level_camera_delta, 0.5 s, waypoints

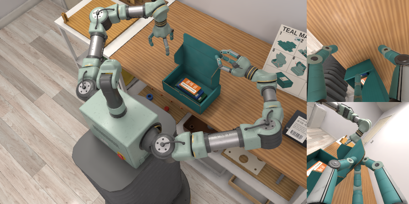R 172 1071 951, -73 0 68, 67 -18 72, 0, tips 0 -11 146, 5 4 146, -5 2 146. L -85 1196 1165, 0 100 0, 68 0 73, 109, tips 0 63 147, 54 -31 147, -54 -31 147. Base. Camera 1346, -10 83 56, 99 12 0

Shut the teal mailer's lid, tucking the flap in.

R492502490523500479516t500518489i478486482m523488482 L500500499500499500501t500500500i500500500m500500500 B500500500
